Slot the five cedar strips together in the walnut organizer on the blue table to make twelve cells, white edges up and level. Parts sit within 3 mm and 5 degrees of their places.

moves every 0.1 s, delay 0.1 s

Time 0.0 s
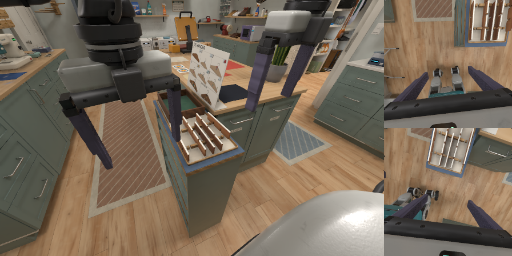C539 R547542329500600500586500551128e606493286 L474554299500600500586500551128e418498251 E469539

hold
B500500504
B500500515
B500500529
B500500543
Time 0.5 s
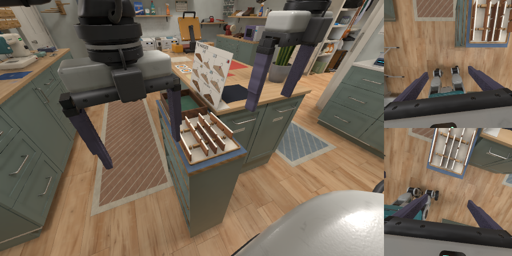C539 R547542329500600500586500551128e607493285 L474554299500600500586500551128e418497252 E469539

R498500500 L499500500 B500500555
L499500500 B500500564
B500500570
L499500499 B500500573
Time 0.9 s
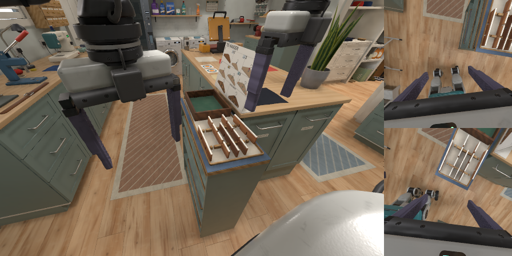C539 R547542329500600500586500551128e606493286 L474554299500600500586500551128e418497250 E469539

B500500572
B500500568
R500500500 B500500561
B500500551
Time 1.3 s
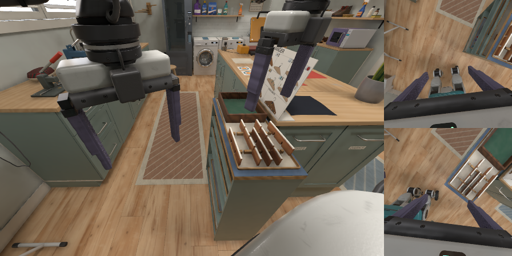C539 R547542329500600500586500551128e608493284 L474554299500600500586500551128e419497252 E469539

B500500539
R501500500 L501500500 B500500526
B500500512
R502500500 L502500501 B505500508
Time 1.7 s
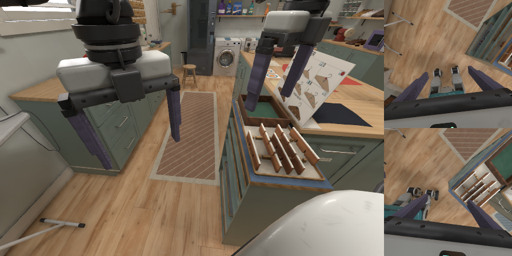C539 R547542329500600500586500551128e607493286 L474554299500600500586500551128e418498251 E469539

B516500516
B528501531
R496501503 L496502502 B539502545
B549502556
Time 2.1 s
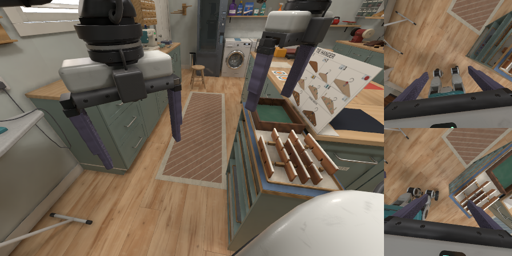C539 R547542329500600500586500551128e609493283 L474554299500600500586500551128e420497250 E469539

L498500500 B556503564
B561504570
B564504573
R498500500 B565504574
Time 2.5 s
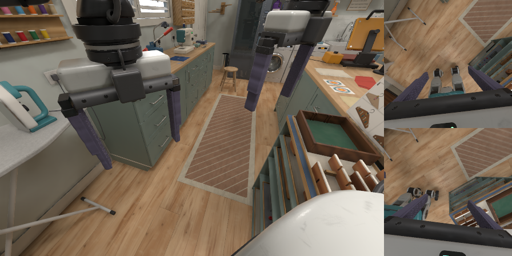C539 R547542329500600500586500551128e610493280 L474554299500600500586500551128e420498250 E469539

R499500500 B563505572
B558504568
B552503560
B544502551
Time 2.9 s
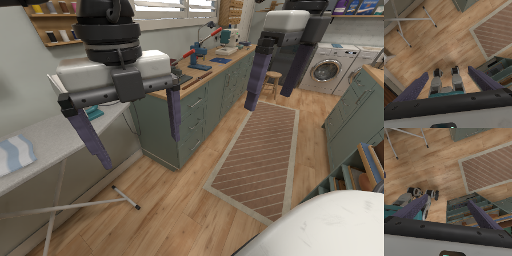C539 R547542329500600500586500551128e609493281 L474554299500600500586500551128e420497250 E469539

B534502539
B523501527
R502499497 L502499498 B511500513
R503499498 L503499499 B502500502
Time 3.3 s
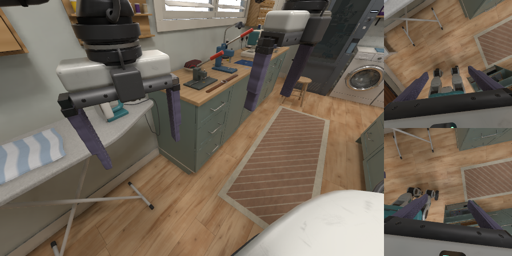C539 R547542329500600500586500551128e607493286 L474554299500600500586500551128e418498250 E469539

B500500494
R501500499 B502500490
B504500487
B506500484
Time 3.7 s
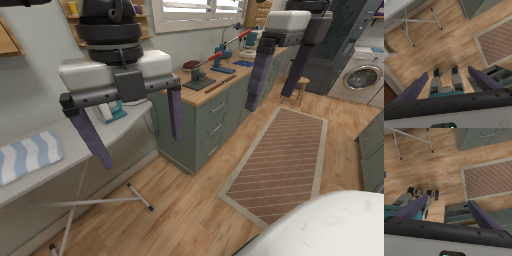C539 R547542328500600500586500551128e606493287 L474554299500600500586500551128e418498250 E469539

B507500479
R501500500 B508499475
B509499471
B511500467
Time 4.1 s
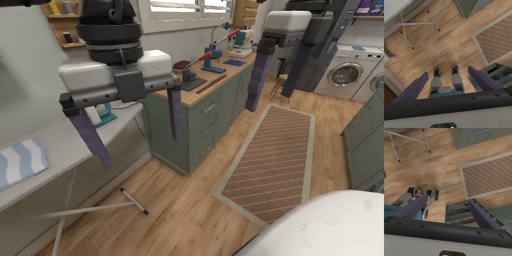C539 R547542328500600500586500551128e607493286 L474554299500600500586500551128e418498251 E469539

B512500463
L500500500 B512500459
B513499456
R501500500 B514499452
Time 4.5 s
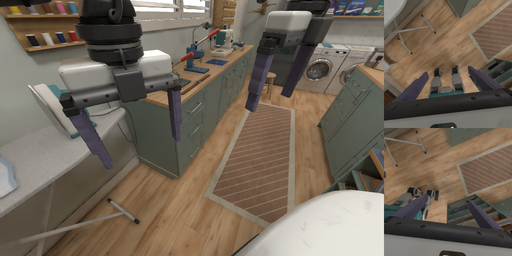C539 R547542328500600500586500551128e607493286 L475554299500600500586500551128e418498251 E469539

B516499449
B517499445
B518499442
R501500500 B518499439
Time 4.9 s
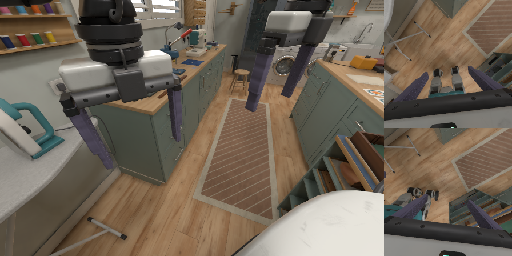C539 R547542328500600500586500551128e606493288 L475554299500600500586500551128e418498248 E469539

B519499436
B520499434
B521499431
B522499428
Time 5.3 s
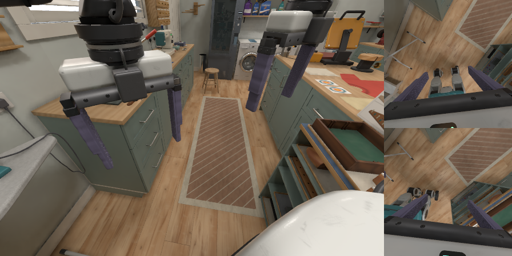C539 R547542328500600500586500551128e607494286 L475554299500600500586500551128e418498251 E469539

L501500500 B523498426
B523498424
B523498422
B524499420
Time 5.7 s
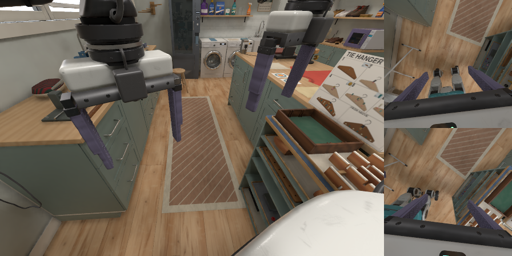C539 R547542328500600500586500551128e607494286 L475554299500600500586500551128e418498251 E469539

B525498418
R500500500 B525498417
R501500500 B526498416
B526498415
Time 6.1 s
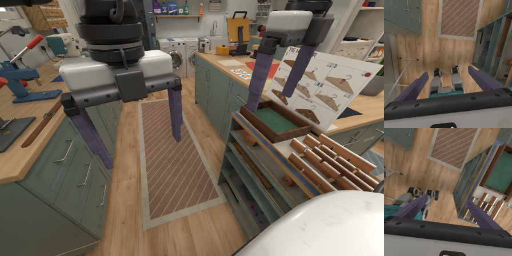C539 R547542328500600500586500551128e605494288 L475554299500600500586500551128e418497247 E469539

L500500500 B526498414
B526498413
B527498413
B527498412
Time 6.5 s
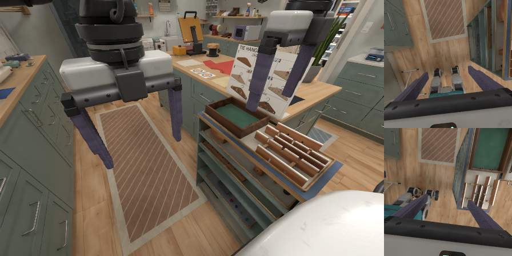C539 R548542328500600500586500551128e605494288 L475554299500600500586500551128e418498247 E469539

B526498412
B526498413
B526498413
B527498413
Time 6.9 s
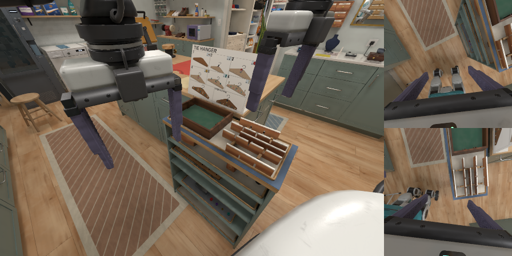C539 R548542328500600500586500551128e605494288 L475554299500600500586500551128e418498247 E469539

B526498414
B526498416
B525498417
B525498417
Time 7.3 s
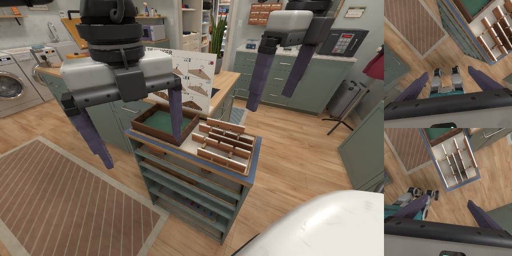C539 R548542328500600500586500551128e605494288 L475554299500600500586500551128e418498247 E469539

B525498419
B524498421
B523498423
B523498424
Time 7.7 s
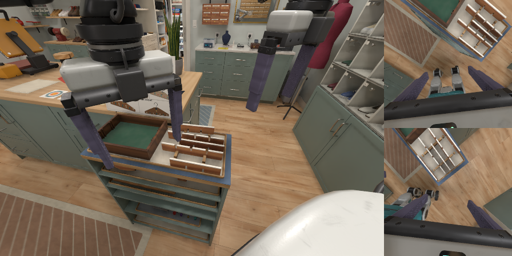C539 R548542328500600500586500551128e607494286 L475554299500600500586500551128e419498251 E469539

B522499427
B522499429
B521499432
R500500500 B520499434
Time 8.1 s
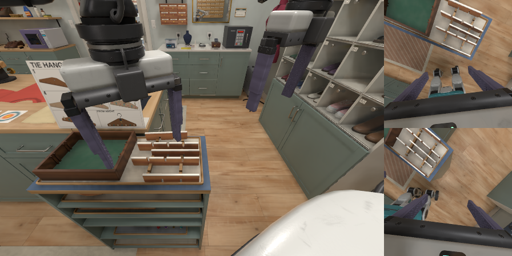C539 R548542328500600500586500551128e607494286 L475554299500600500586500551128e419498251 E469539

L500500500 B519499437
B518499441
B517499444
B516499447
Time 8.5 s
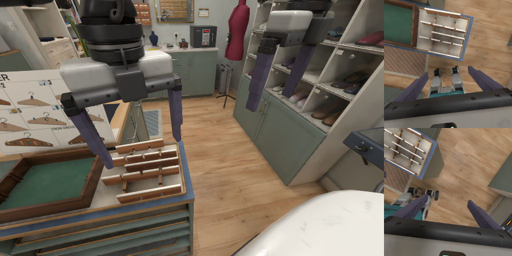C539 R548542328500600500586500551128e606494287 L475554299500600500586500551128e418498248 E469539

R500500500 B515499450
B514499453
B513500457
B512500461
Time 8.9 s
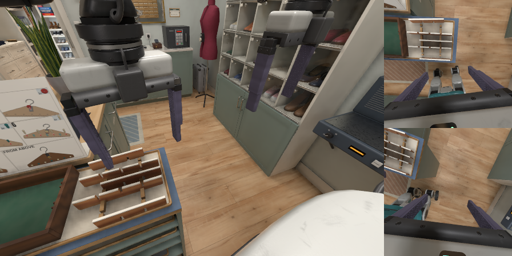C539 R547542328500600500586500551128e606494287 L475554299500600500586500551128e418498249 E469539

B511500465
R499500500 L499500500 B510499469
B508500472
B507500476
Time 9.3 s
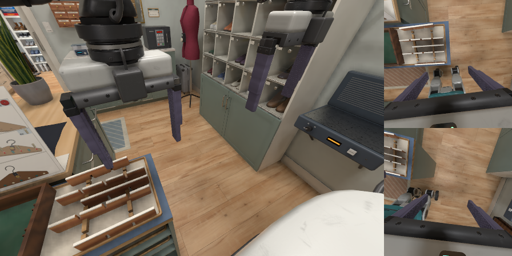C539 R547542328500600500586500551128e606493287 L474554299500600500586500551128e418498249 E469539

B506500481
B505500485
L500500500 B503500489
B502500493
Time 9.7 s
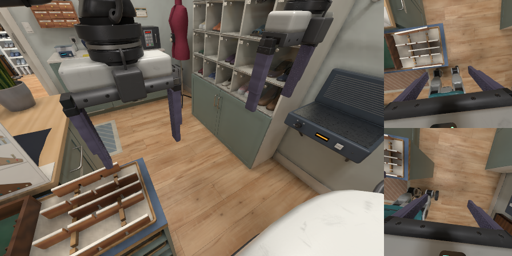C539 R547542328500600500586500551128e606493287 L474554299500600500586500551128e418498250 E469539

hold
hold
hold
hold
E501500
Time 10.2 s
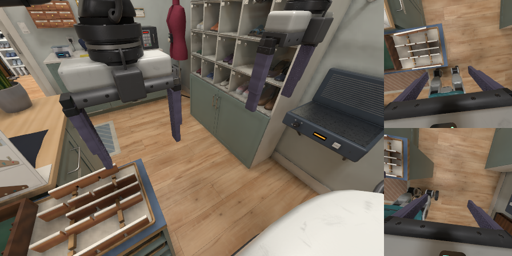C539 R547542328500600500586500551128e607493286 L474554299500600500586500551128e418498251 E469539

E515504
E541511
E575520
E607529
E629535
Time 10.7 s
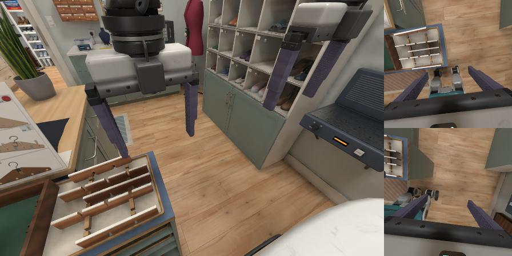C541 R561541321500600500592500538128e614492271 L485553302500600500592500538128e422497262 E477541

E638537
E632536
E612530
E581522
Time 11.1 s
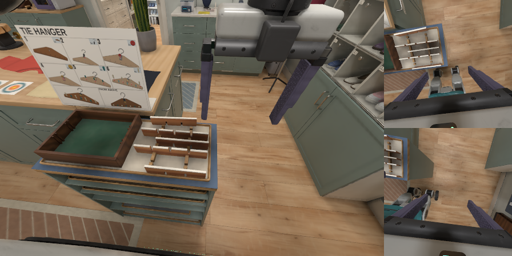C550 R601538275500600500599500483128e619489204 L527550299500600500599500483128e453493299 E510549

hold
hold
hold
hold
